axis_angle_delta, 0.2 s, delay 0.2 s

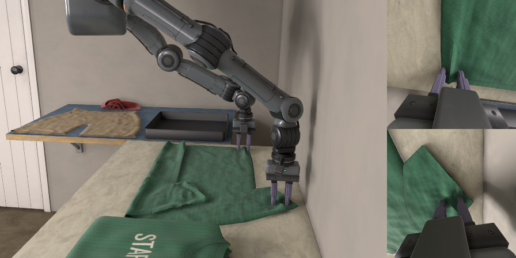R 533 -369 14, 0 0 -100, 96 -30 0, 30. L 560 136 15, 1 0 -100, -95 30 0, 29. Base. Camera 106 -1392 546, 15 95 -27, 99 -15 0

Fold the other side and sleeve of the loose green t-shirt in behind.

right position: -0.5 0.1 -0.1; rotation: 0.19 0.98 0.00 0.4; gripper: 1.8
left position: -0.6 0.2 -0.3; rotation: -0.97 0.15 0.18 0.2; gripper: 1.7
